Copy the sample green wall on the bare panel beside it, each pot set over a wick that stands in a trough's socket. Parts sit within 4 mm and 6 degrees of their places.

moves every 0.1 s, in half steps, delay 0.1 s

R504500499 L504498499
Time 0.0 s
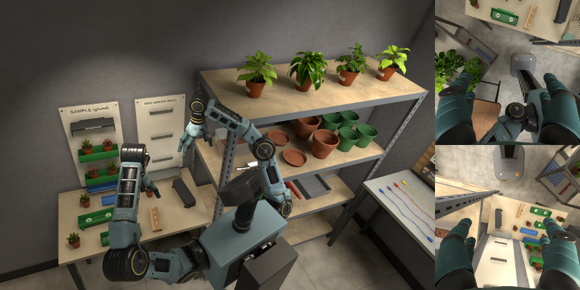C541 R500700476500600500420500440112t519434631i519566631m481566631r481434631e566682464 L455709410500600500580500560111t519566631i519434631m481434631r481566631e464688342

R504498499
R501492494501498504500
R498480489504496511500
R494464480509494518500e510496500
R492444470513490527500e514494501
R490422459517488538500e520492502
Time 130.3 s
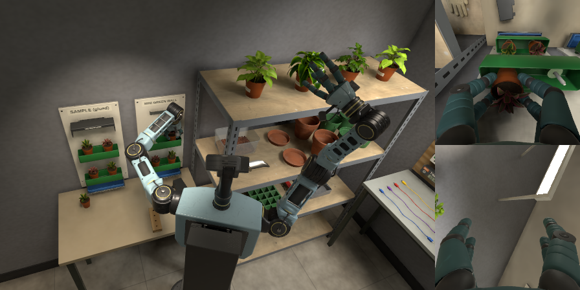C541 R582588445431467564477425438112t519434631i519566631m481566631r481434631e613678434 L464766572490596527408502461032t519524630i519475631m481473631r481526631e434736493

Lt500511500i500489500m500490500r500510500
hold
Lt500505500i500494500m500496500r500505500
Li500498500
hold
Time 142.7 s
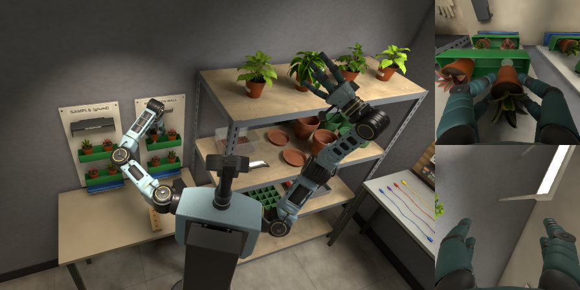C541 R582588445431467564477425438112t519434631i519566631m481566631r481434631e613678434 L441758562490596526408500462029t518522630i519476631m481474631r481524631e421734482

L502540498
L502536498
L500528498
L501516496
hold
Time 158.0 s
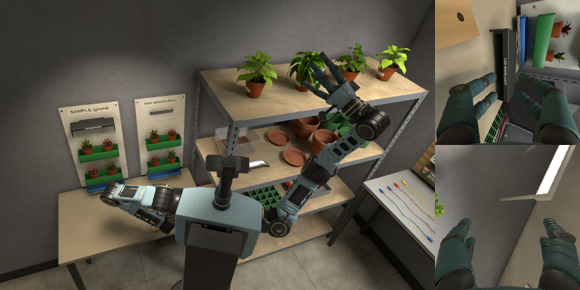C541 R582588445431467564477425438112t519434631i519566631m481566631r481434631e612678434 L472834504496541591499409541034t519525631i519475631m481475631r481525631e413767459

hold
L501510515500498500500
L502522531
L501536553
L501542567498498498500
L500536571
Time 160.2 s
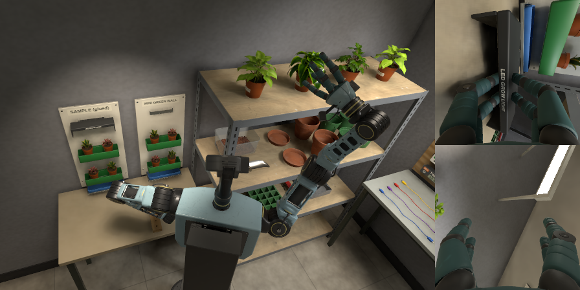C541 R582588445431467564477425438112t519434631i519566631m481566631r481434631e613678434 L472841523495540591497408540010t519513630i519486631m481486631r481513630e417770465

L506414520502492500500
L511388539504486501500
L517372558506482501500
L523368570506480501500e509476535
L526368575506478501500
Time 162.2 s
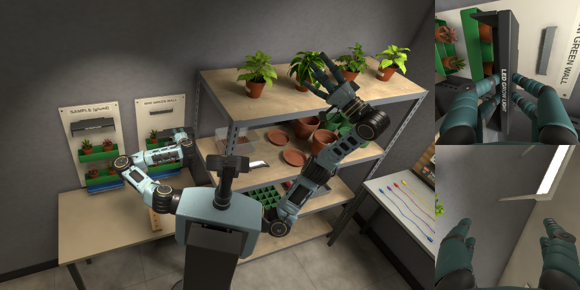C541 R583588445431467564477425438112t519434631i519566631m481566631r481434631e612678434 L471744549464534587487406531010t519513630i519487630m481487630r481513630e420746481

L447456491
hold
hold
L498496498
hold
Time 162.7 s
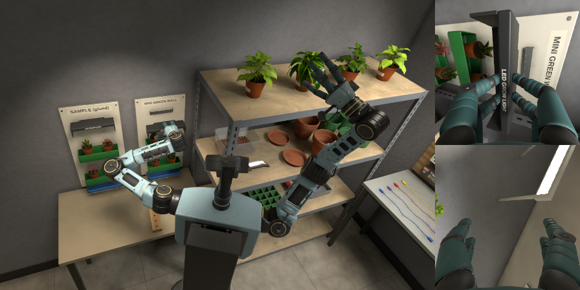C541 R582588445431467564477425438112t519434631i519566631m481566631r481434631e612678434 L461735548464533587487406531010t519513630i519487630m481487630r481513630e414742473

hold
L499498496502500500500
hold
L497488504
L495468515498500500500
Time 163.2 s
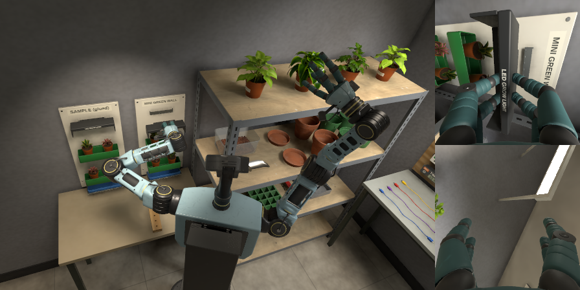C541 R582588445431467564477425438112t519434631i519566631m481566631r481434631e612678434 L461735547464533587487406530010t519513630i519487630m481487630r481513630e414742473

L487442532
L481420551496500499500
L475424562
L472448568498500500500t500474485i500539471r500460470
L474476560
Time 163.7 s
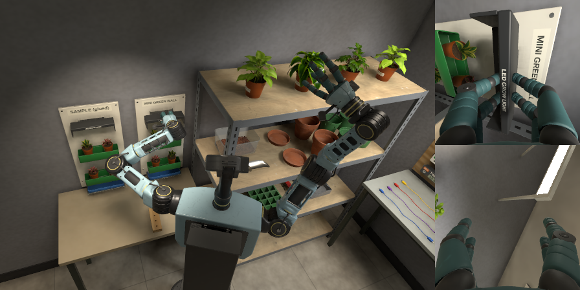C541 R582588445431467564477425438112t519434631i519566631m481566631r481434631e612678434 L457724556464535586486406533010t519513630i519487630m481487630r481513630e417740477

L478492549
L485502532
L493510515
L499516504
L500524500
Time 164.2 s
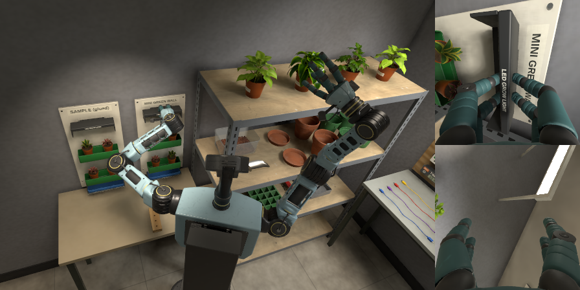C541 R582588445431467564477425438112t519434631i519566631m481566631r481434631e612678434 L454723564464535586486406533010t519513630i519487630m481487630r481513630e418740479

L500528500502500500500
L501530496504500503500
L501526496507500504500
L501520496511500504500
L501512496511500504500
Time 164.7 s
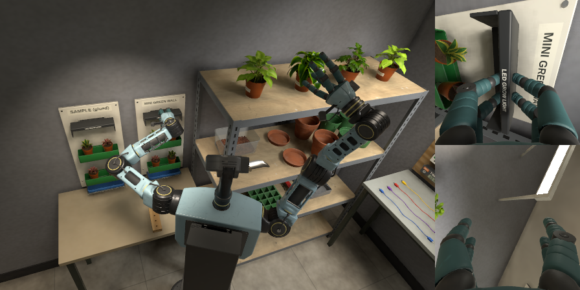C541 R582588445431467564477425438112t519434631i519566631m481566631r481434631e612678434 L454728564464533587488405530010t519513630i519487630m481487630r481513630e417742477

hold
hold
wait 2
L498504500t500480490i500531481m500531481r500467479
L498504498t500493497i500512495m500512495r500488495
Lt500501500i500499500m500499500r500501500
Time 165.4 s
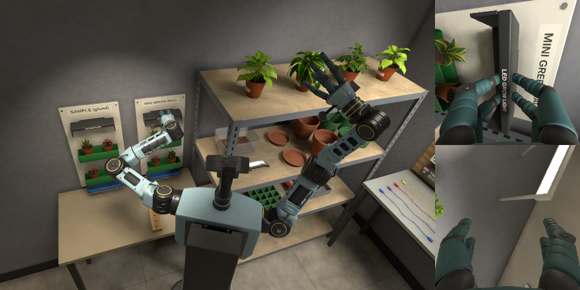C541 R583588445431467564477425438112t519434631i519566631m481566631r481434631e612678434 L454729563463528589489404526010t519513630i519487630m481487630r481514630e416743476

Lt500503500i500497500m500497500r500503500
Lt500504500i500495500m500495500r500504500
Lt500508500i500490500m500490500r500509499
Lt500509501i500492501m500491501r500509500
Lt500506501i500494501m500494501
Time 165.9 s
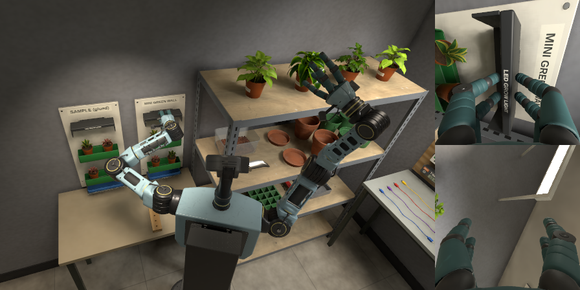C541 R582588445431467564477425438112t519434631i519566631m481566631r481434631e612678434 L454730564463528588489404526026t519522630i519479630m481479630r481522631e416743475

Lt500502501r500502501
hold
L503496495t500499500r500499500
hold
hold
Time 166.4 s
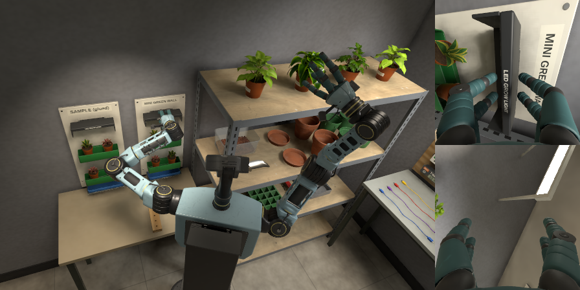C541 R582588445431467564477425438112t519434631i519566631m481566631r481434631e612678434 L454729563463528588489404526033t519525631i519476631m481476631r481525631e416743475

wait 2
L508496479
L513494464t500506500i500494500m500494500r500506500
L520492453t500518500i500482500m500482500r500518500
L524492454500502500500
L540488455500506500500i500487500m500487500
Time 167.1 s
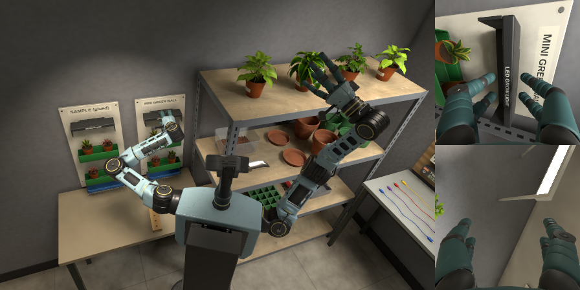C541 R582588445431467564477425438112t519434631i519566631m481566631r481434631e612678434 L456729560463528589489404526046t519532632i519470631m481470631r481531631e415742475

L558486455500514500500i500494500
L582482449500522500500e512492521
L595480446500530500500e518488524
L589480451500528500500e519488526
L573484460500522500500
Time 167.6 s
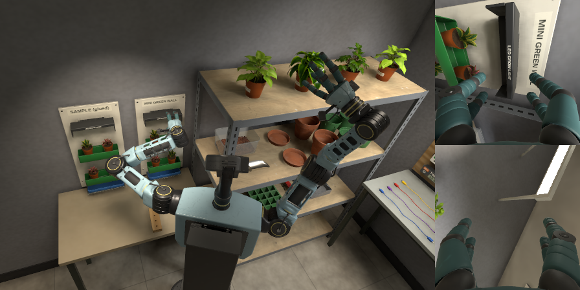C541 R582588445431467564477425438112t519434631i519566631m481566631r481434631e612678434 L468726551472528592492404527069t519543631i519457631m481457631r481542631e417741477

L548490473
hold
hold
hold
hold
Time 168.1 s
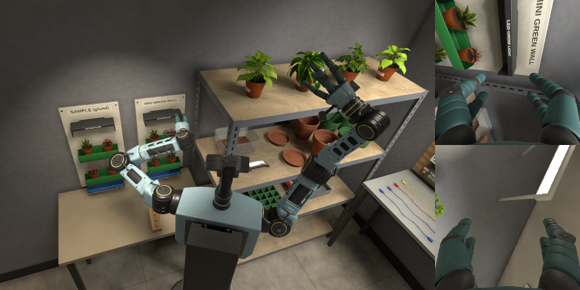C541 R582588445431467564477425438112t519434631i519566631m481566631r481434631e613678435 L478724546481528594495404528069t519543631i519457631m481457631r481543631e420740481

hold
hold
hold
L500500500
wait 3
L500500498
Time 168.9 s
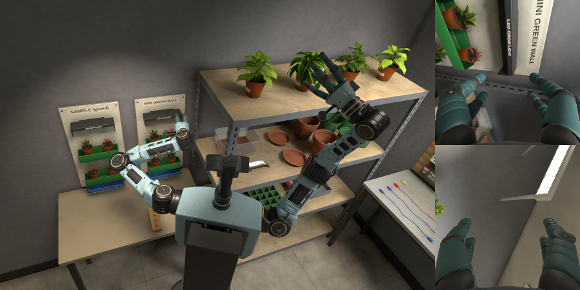C541 R582588445431467564477425438112t519434631i519566631m481566631r481434631e613678435 L478724546481528594495404528069t519543631i519457631m481457631r481543631e420740481

hold
hold
hold
hold
hold
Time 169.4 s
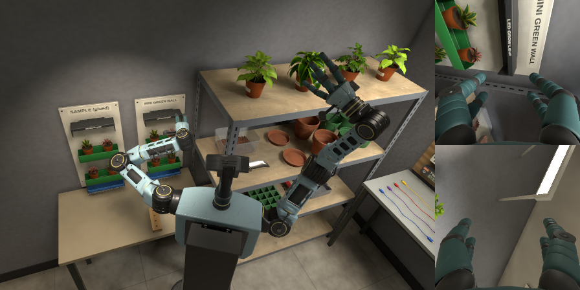C541 R582588445431467564477425438112t519434631i519566631m481566631r481434631e613678435 L478725546481528594495404528069t519543631i519457631m481457631r481543631e420740481

hold
hold
hold
hold
hold
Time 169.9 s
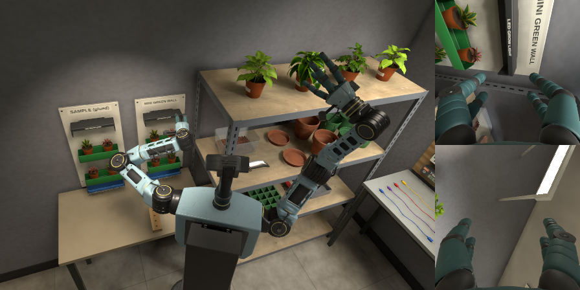C541 R582588445431467564477425438112t519434631i519566631m481566631r481434631e613678435 L478725546481528594495404528069t519543631i519457631m481457631r481543631e420740481

done
